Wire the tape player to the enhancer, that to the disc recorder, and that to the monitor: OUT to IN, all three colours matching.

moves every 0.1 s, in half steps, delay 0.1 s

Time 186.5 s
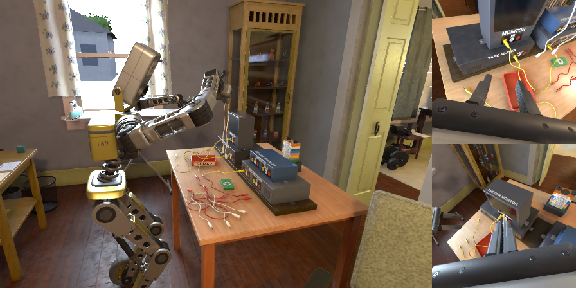C518 R514551592534562570590500457003e485544488 L479594648571567477468501405047e371571676

R482552506494498503500
R476552502494498503500
R468550499492496503500
R460548498492496503500e499500492
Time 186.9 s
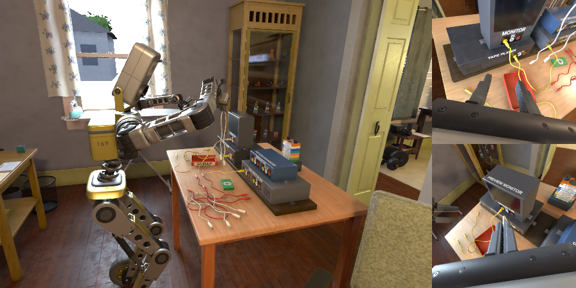C518 R510562593531566568591500458003e486547487 L479594648571567477468501405047e371571676

R455548496492496505500
R451544495492494505500
R449544493490494505500
R449544493490494503500
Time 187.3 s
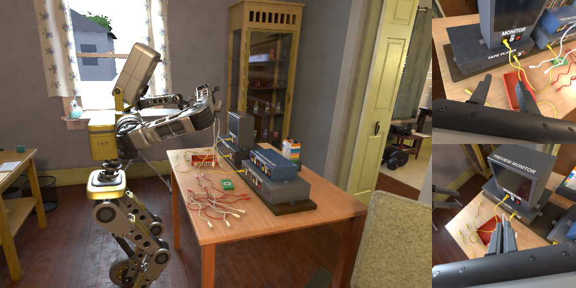C518 R500572592527571566592500462003e486548486 L479594648571567477468501405047e371570676

R449544493492494503500
R449546493492494505500
R451546495490494505500
R451546495490494503500
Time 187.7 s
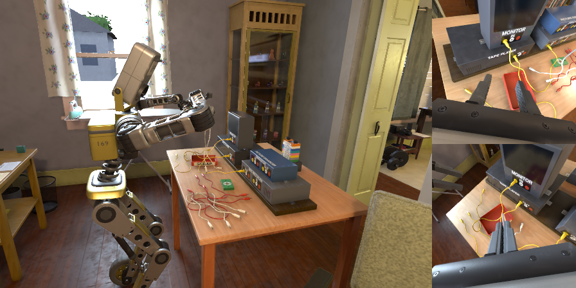C518 R489582591522575562594501466003e486549485 L479594648571567477468501405047e371570676

R449548495488496503500
R449552495488496503500
R451554497486494505500
R452556499486494505500
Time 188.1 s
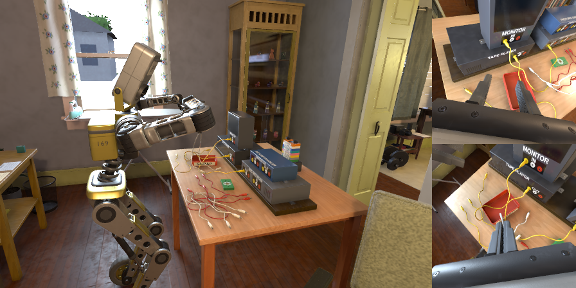C518 R479593590519580556595500469003e487550489 L479594648571567477468501405047e371570676

R454558499484496506500e502500538
R452560499482496506500
R454560501482494506500
R454562501484494504500
